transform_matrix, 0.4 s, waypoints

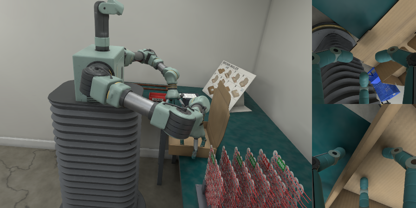R 479 -119 18, 0 -3 -100, 0 100 -3, 75, tips 0 -46 147, 39 22 147, -39 23 146. L 396 236 35, 11 -43 -90, 95 -22 22, 44, tips 0 30 132, 26 -15 133, -26 -15 133. Base. Camera 288 -1049 661, 0 91 -41, 100 3 7
right matrix: -1.000 0.004 0.000 0.479 0.004 0.999 -0.033 -0.119 0.000 -0.033 -0.999 0.018; gripper: 0.075; thumb: 0.000 -0.046 0.147; index: 0.039 0.022 0.147; middle: -0.039 0.023 0.146
left matrix: 0.289 0.951 0.109 0.396 0.877 -0.218 -0.429 0.236 -0.384 0.220 -0.897 0.035; gripper: 0.044; thumb: 0.000 0.030 0.132; index: 0.026 -0.015 0.133; middle: -0.026 -0.015 0.133
base: 0.000 0.000 0.000

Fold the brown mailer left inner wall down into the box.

right matrix: -1.000 0.016 0.002 0.479 0.016 0.998 -0.053 -0.121 -0.003 -0.053 -0.999 0.009; gripper: 0.080; thumb: 0.000 -0.047 0.147; index: 0.039 0.028 0.147; middle: -0.041 0.020 0.147
left matrix: 0.285 0.952 0.109 0.396 0.878 -0.214 -0.428 0.234 -0.384 0.218 -0.897 0.001; gripper: 0.043; index: 0.026 -0.015 0.132
base: 0.001 0.000 0.000
